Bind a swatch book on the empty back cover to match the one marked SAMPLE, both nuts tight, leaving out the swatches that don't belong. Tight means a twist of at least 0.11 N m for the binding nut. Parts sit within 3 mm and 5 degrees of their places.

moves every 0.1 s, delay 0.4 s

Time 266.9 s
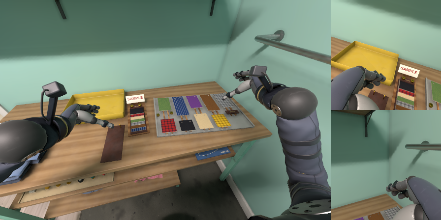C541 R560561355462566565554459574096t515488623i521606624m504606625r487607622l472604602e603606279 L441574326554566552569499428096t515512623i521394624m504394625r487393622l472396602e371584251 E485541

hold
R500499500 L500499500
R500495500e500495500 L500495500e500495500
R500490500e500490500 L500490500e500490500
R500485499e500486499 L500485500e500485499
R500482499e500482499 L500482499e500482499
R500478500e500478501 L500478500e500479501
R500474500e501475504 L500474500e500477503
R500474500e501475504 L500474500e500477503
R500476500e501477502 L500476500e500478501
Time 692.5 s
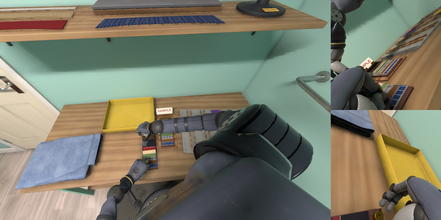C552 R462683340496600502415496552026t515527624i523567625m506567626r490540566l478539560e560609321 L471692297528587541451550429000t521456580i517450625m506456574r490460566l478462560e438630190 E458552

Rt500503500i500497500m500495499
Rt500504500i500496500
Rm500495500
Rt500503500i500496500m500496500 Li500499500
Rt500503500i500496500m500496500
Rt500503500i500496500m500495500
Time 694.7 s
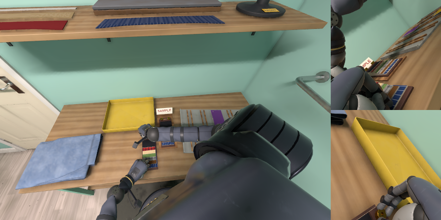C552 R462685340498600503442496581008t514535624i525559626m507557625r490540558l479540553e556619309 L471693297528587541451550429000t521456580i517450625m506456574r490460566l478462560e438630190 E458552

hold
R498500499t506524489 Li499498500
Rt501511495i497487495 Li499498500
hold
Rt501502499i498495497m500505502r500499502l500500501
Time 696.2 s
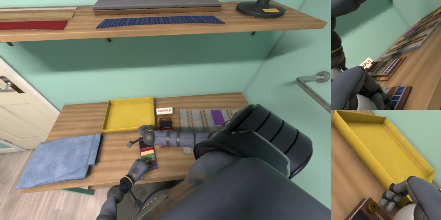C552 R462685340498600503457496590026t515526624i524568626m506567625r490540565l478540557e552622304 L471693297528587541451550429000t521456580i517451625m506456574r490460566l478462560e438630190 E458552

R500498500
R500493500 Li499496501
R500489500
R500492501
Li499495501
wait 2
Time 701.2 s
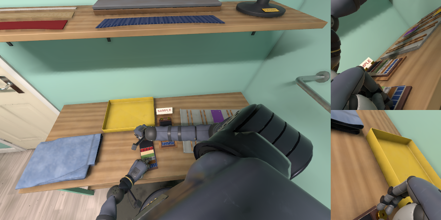C552 R456685338497600503431496572011t513533624i525558626m506560625r491540561l479539555e553619311 L471692297528587541451550429000t521456580i517450625m506456574r490460566l478462560e438630190 E458552

R499500500500504500500i496484493r500501499l500501499
Li499497500
hold
R500500500500501500500t506520492i497488495m499492496r500501499l500501499
R500501500500508500500t506519493
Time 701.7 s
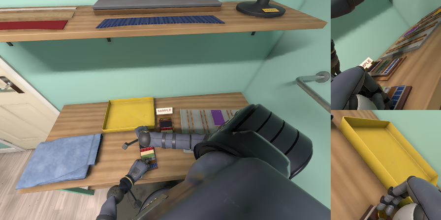C552 R456685338498600504456495590010t514534624i525558626m506559625r490541557l479540552e548624302 L471692297528587541451550429000t521456580i517450625m506456574r490460566l478462560e438630190 E458552

R499501500500515500500t506520492i497487495r500502499
R499501500500518500500t506524491i497485495m500491496 Li499496501
R500501500500518500500t506526489i497484494m500489495
R499501500500518500500t506527488i497483493
R499501500500517499500
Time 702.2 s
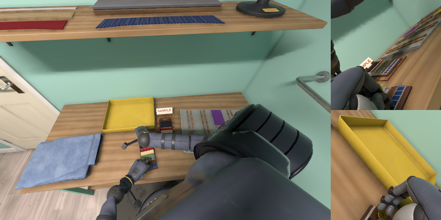C552 R456685338498600504461495592011t514533624i524559626m505559624r490542556l478542551e546625301 L471692297528587541451550429000t521456580i517450625m506456574r490460566l478462560e438630190 E458552

R499500500500511499500 Li500498500
hold
hold
R499501501500508500500e492501499 Li499497500
R499501501500516500500
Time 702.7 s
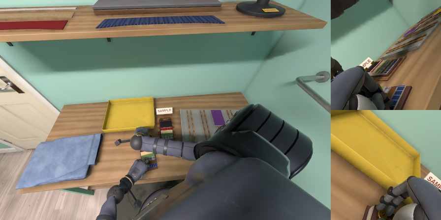C552 R456685338500600505492495600009t514534623i526558626m505559624r490543555l478542550e537628293 L471692297528587541451550429000t521456580i517449625m506456574r490460566l478462560e438630190 E458552

R499501500500519500500t508526489 Li499496501
R499501500500518500500
R499501500499512500500
hold
hold
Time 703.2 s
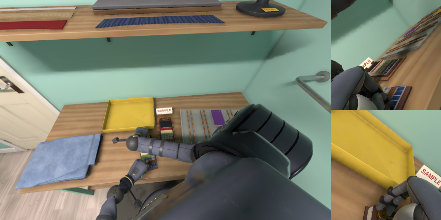C552 R456685338500600505507495600009t513534623i526558625m505559624r490543555l478542550e532629291 L471692297528587541451550429000t521456580i517450625m506456574r490460566l478462560e437630190 E458552

R500501500500508500500
R500501500500516500500 Li500498500
R500501500500520500500
R500501500500519499500
R500501500500512499500
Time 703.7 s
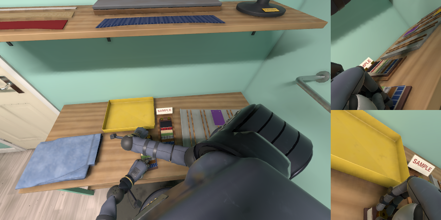C552 R456685338501600504524496597009t517535623i526557625m505560625r490543555l478542550e527629289 L471692297528587541451550429000t521456580i517450625m506456574r490460566l478462560e438630190 E458552

hold
Rt502525489i495484493m500487494
Li499497500
hold
R500501500500505500500
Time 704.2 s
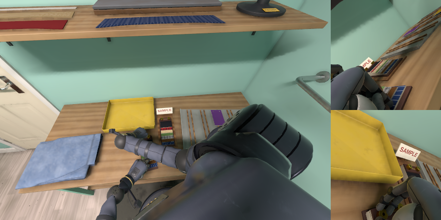C552 R456685338503600504551495586009t518535623i526557625m505560625r490543555l478542550e517628286 L471692297528587541451550429000t521456580i517450625m506456574r490460566l478462560e438630190 E458552

R500501500500510500500e490497502
R500501500500513500500e489496506 Li499496500
R500501500500512500500e490495509
R500501500499508500500
hold
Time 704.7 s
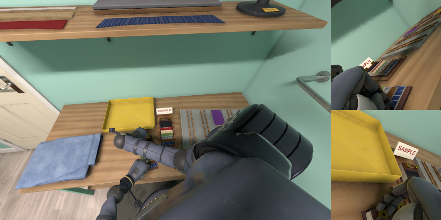C552 R455685338503600504555495583009t517535623i525557625m505560625r490543555l478542550e516628286 L471692297528587541451550429000t521456580i517451625m506456574r490460566l478462560e438630190 E458552

hold
Rt501519493i496488495m500490496
Rt500507498i499496499m500496499 Li499496500
R501500500t500499500i500501500m500501500
Rt501498500i501502500m500502500 Li499496501
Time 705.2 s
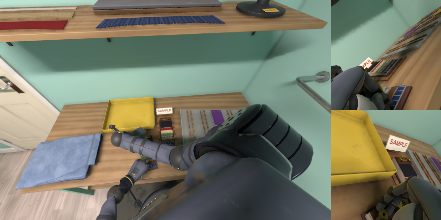C552 R455685338503600503566495575009t516534623i525558625m505560625r490543555l478542550e512627288 L471692297528587541451550429000t521456580i517450625m506456574r490460566l478462560e438630190 E458552

Rt500497500i500503500m500503500
R500500500t500496500i500503500m500504500 Li499495501
Rt499494500i499508499m501505500r500498504l500498503
Rt499496500i498508499r500499503
Ri499505500r500498507l501498506
Ri499500500r500499504l501499503
R500500501500499500500t499499501
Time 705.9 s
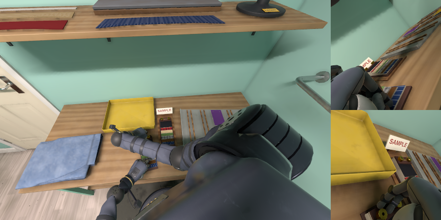C552 R456685338503600503566496575019t516530624i526562626m505564625r490543556l478542551e512627288 L471692297528587541451550429000t521456580i517450625m506456574r490460566l478462560e438630190 E458552

R500499501500493500500r500500502l500500502
R500498501500487500500
R501499501500484500500r500500502
R501500500500483500500r500500502l500500502
R501500500500483500500
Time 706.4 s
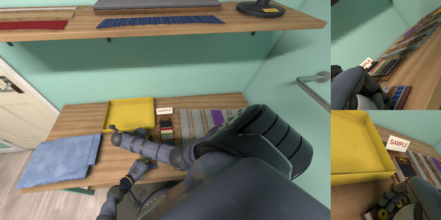C552 R456685338503600503565496576026t515526624i524567625m506567625r490541562l479539556e512627288 L471692297528587541451550429000t521456580i517449625m506456574r490460566l478462560e438630190 E458552

R500500500500483501500
R500501500500483501500r500499501l501500501
R500501501500484500500e519500510
R500500501500484500500 Li499496500
R501500501500484500500
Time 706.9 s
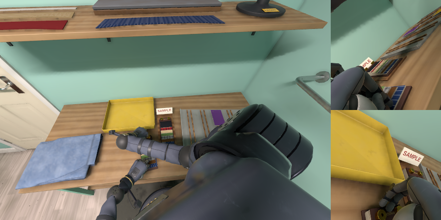C552 R456684338502600504540495592027t515526625i524567625m506567625r490541565l478539559e521628290 L471692297528587541451550429000t521456580i517450625m506456574r490460566l478462560e438630190 E458552

R501500500500483500500
R500500500500483500500
R500500500500484500500
R501500501500484500500
R501500501499483501500
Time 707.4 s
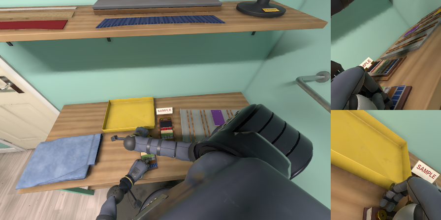C552 R456684338501600505510495599027t515526625i524567625m506567625r490540566l479539560e531628294 L471692297528587541451550429000t521456580i517450625m506456574r490460566l478462560e438630190 E458552

R500501501499483501500
R500501501500484500500
R500500500500484500500e515492515
R500500500500483500500
R501500501500483500500
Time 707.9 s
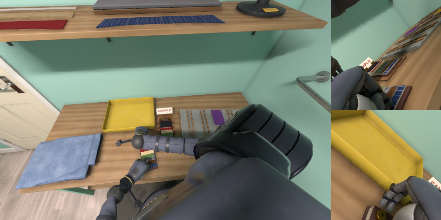C552 R456684338499600504479496598027t515526625i524567625m506567625r490540566l479539560e541626299 L471692297528587541451550429000t521456580i517450625m506456574r490460566l478462560e438630190 E458552

R501500501499484500500
R501500501499485500500
R500501501500490501500
hold
R500502500
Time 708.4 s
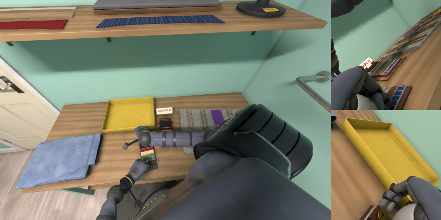C552 R456684338498600504450495587027t515526625i524567625m506567625r490540566l479539560e548622306 L471692297528587541451550429000t521456580i517450625m506456574r490460566l478462560e438630190 E458552

hold
Rt500506500i500496501m501495500
R500500501
Rt500506500i500495500m500495500
Rt500505500i500493500m500495500
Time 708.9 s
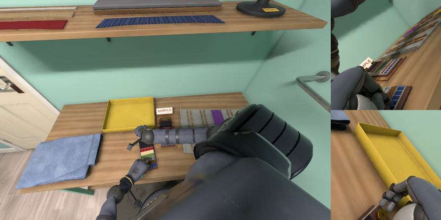C552 R456685338497600504441495580027t515526625i524567625m506567625r490540566l479539560e551620309 L471692297528587541451550429000t521456580i517450625m506456574r490460566l478462560e438630190 E458552

Rt500503500i500493500m500495500
Rt500502499i500498499m500499499
Rt501513495i499495497m499495497r500501499l500500499
Rt503524491i498490496m499490495r500500497l500500497
Rt504531487i497486495m499487494
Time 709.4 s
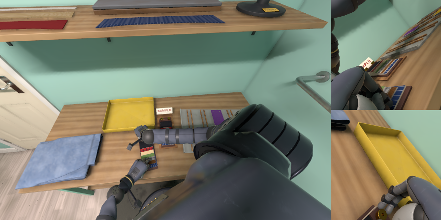C552 R456685338497600504441495580014t515532625i524561626m506561626r490540566l479539560e551620309 L471692297528587541451550429000t521456580i517450625m506456574r490460566l478462560e438630190 E458552

Rt504529488r500500497l501500497
R499500501500504500500i497485494m500488494r500500497l501500498
R499500501500512500500l501500498
R499500500500517500500r500500497l500500498
R499500500500519500500
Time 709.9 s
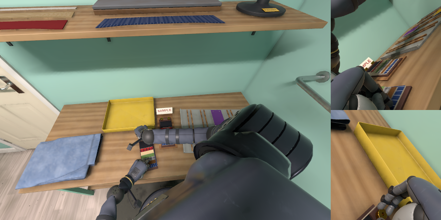C552 R456685338497600504441495580010t515534624i524560626m505559625r491540563l479539557e551620309 L471692297528587541451550429000t521456580i517450625m506456574r490460566l478462560e438630190 E458552

R499500500500519500500r499500497l500500498e483508487
R499500500500519500500
R499500501500515499500t508528488m499486494r500501498l500501498
R500500501500508499500
hold
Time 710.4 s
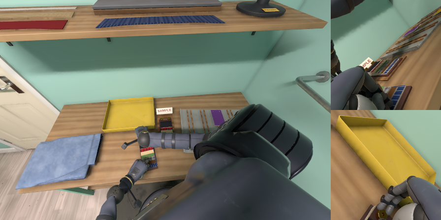C552 R456685338498600504462495593010t512535624i524559625m506560625r491540559l479540554e547624304 L471692297528587541451550429000t521456580i517450625m506456574r490460566l478462560e438630190 E458552

Rt509528488r499501499l500501499
Li499497500
R500500501500504500500
R499500501500512500500t509529487r500502499
R499500500500518500500
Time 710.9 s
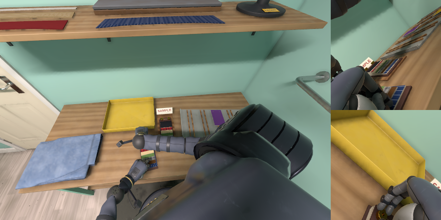C552 R456685338499600505479495598010t512535624i524559625m506560625r491541557l479541552e542626300 L471692297528587541451550429000t521456580i517449625m506456574r490460566l478462560e438630190 E458552

R499500500500520500500
R499500501500515500500 Li500498500
R499500501500508500500
Rt510529487i496485494
hold
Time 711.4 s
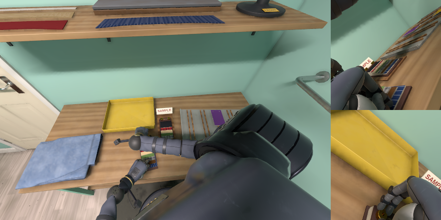C552 R456685338500600505497495600010t513535624i525559625m506559625r490543556l478541551e537627296 L471692297528587541451550429000t521456580i517450625m506456574r490460566l478462560e438630190 E458552

hold
R499500501500508500500 Li499497500
R499500501500516500500
R499500501500519500500e479500494
R499500501500518500500t504530487m500487493
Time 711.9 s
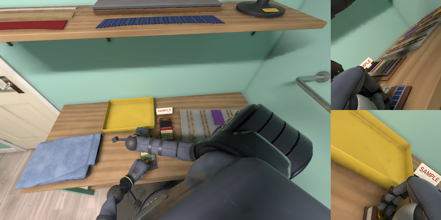C552 R456685338501600505508495600010t514534624i524560625m506559625r490543556l478541551e533628294 L471692297528587541451550429000t521456580i517450625m506456574r490460566l478462560e438630190 E458552

R499500501500512500500
hold
Li499497500
hold
R499500501500501501500
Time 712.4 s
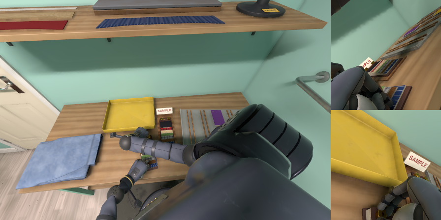C552 R456685338502600504534495594008t514536624i523559625m506559625r490543556l478541551e525629291 L471693297528587541451550429000t521456580i517450625m506456574r490460566l478462560e438630190 E458552

R499500501500508501500
R499501501500516500500
R499501501500519500500t507530487i497483494
R499501501500518500500
R499500501500512500500t510530487m499486493 Li499497500
Li499497500
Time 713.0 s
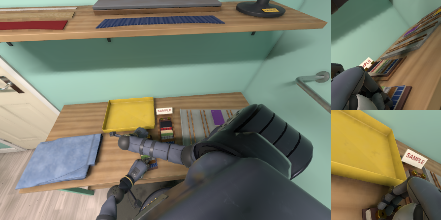C552 R456685338502600504539495592010t513535624i524560625m506559625r490543556l478541551e522629290 L471693297528587541451550429000t521456580i517450625m506456574r490460566l478462560e438630190 E458552

Rt513530487
hold
Li499496500
L499504500
Rt514530486m498485493 L500506500
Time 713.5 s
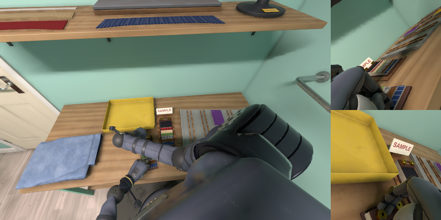C552 R456685338503600504560495580010t510535624i524559626m507559625r490543556l478541551e514627288 L471693297528587541451550429000t521456580i517450625m506456574r490460566l478462560e438630190 E458552

hold
R499501501 L499506499
Rt513531486i497482493m499488494
hold
Ri496481492m500492496 L500506500
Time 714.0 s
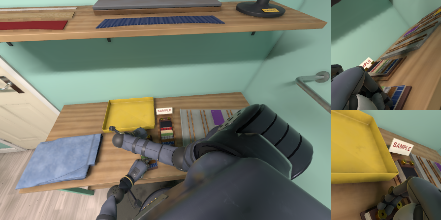C552 R456685338503600504560495580010t512535624i524560626m507559625r490543556l478541551e514627288 L471693297528586542451550429000t521456580i517450625m506456574r490460566l478462560e438630191 E458552

hold
Rt511530486i495480491m501495497
Li500498500
hold
hold
R499501501500500500500
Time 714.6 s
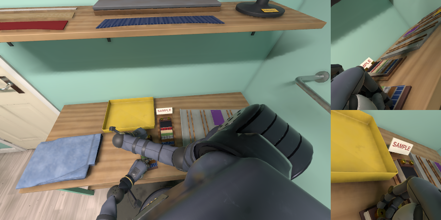C552 R456685338503600504560495580008t515535624i525562626m505554623r490543556l478541551e514627288 L471693297528586542451551429000t521456580i517449625m506456574r490460566l478462560e438630191 E458552

hold
R499501502
Ri495478491m500494498
R500501501
hold
Li499498500
Rm500496498 L499506499499500501500
hold
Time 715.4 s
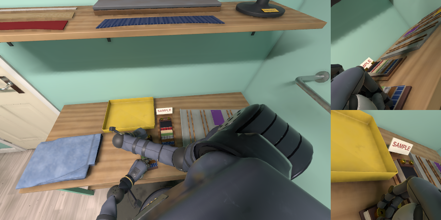C552 R456685338503600504560495580008t515536624i524562626m505555623r490543556l478541551e514627288 L471693297528586542451551429000t521456580i517450625m506456574r490460566l478462560e438630191 E458552

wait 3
Rt507524490i498481493m500498499
R499500502t503510497i499493498m500499500
R498500503t500499500i500501500m500501500
R498500503t500498500i499502500m500502500
R498500503t501498500i499503500m500503500
R498500502500500501500t501497500i499504500m500504500
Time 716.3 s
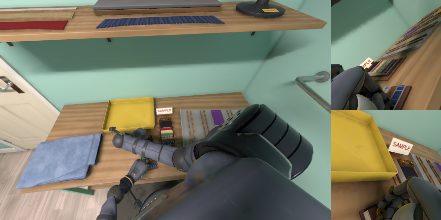C552 R456685337503600504560495580008t516535624i524563626m505554623r490543556l478541551e515628288 L471693297528586542451550429000t521456580i517449625m506456574r490460566l478462560e438630191 E458552

Rt501492500i500506500m500512501r500499502l500498502
Rt500492499i501503499m501513501r500498506l500498505
Rt499496500m501510501r500499504l501498505
Ri501499499m501503501r500497504l500500502
R500501501500499500500m501499501r500498504l500500502
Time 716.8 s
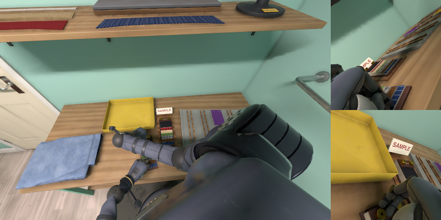C552 R456685338503600504561495579018t516531624i522567626m505559624r490543556l478541551e514627288 L471693297528586542451550429000t521456580i517450625m506456574r490460566l478462560e438630191 E458552

R500500501500494500500m500498500l500500502
R500499501500487500500
R500500500499483500500r500500502l501500502
R501500501500483500500r500501502
R501501501500483500500
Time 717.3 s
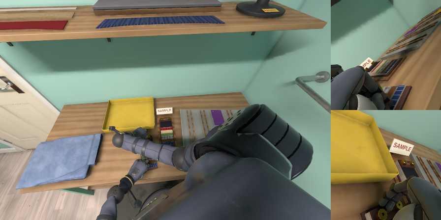C552 R455685338502600504559495580029t515525624i524568625m506569626r490539563l478539557e514627288 L471693297528586542451550429000t521456580i517449625m506456574r490460566l478462560e438630190 E458552

R500501501500483500500l500500501
R500500501500483500500
R500500500500483500500
R500501500500483500500
R500501501500483500500e519497512
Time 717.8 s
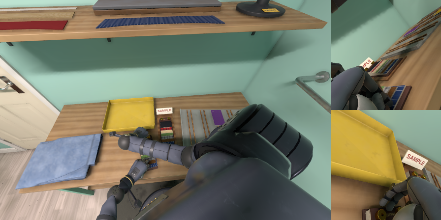C552 R456685338501600504533495594028t515525624i524568625m506568625r490540566l479539559e523629290 L471693297528586542451550429000t521456580i517450625m506456574r490460566l478462560e438630190 E458552

R501500501499483500500
R500500501499483500500
R500501501500483501500
R501501501500483501500
R501500501500483500500
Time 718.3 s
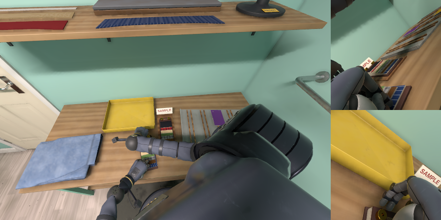C552 R456685338501600505502495600028t515525624i524568625m506568625r490540566l479539560e533628294 L471693297528586542451550429000t521456580i517449625m506456574r490460566l478462560e438630191 E458552

R500500501500483500500
R500500501499484500500
R500500501499484500500
R500500501500483500500
R500501501500483501500e513489518
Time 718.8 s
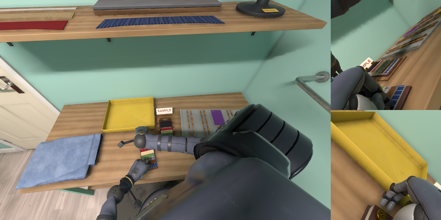C552 R456685338499600505470495595028t515525624i524568625m506568625r490540566l479539560e543626300 L471693297528586542451550429000t521456580i517450625m506456574r490460566l478462560e438630190 E458552

R500501501500483501500
R501501501499484500500t500501500i500499500m500499500
R500501501499489500500t500505499m500498500
R500502501t500501500m500499500
Li500497500
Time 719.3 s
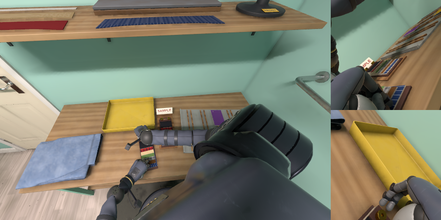C552 R456685338498600504443495582028t515525624i524568625m506568625r490540566l479539560e550622307 L471693297528586542451550429000t521456580i517449625m506456574r490460566l478462560e438630191 E458552

hold
Rt500502500i500498500m500497500
Rt500505500i500496500m500496500
Ri500496500m500496500 Li499498500
Rt500504500i500496500m500496500
Rt500504500i500496500m500496500
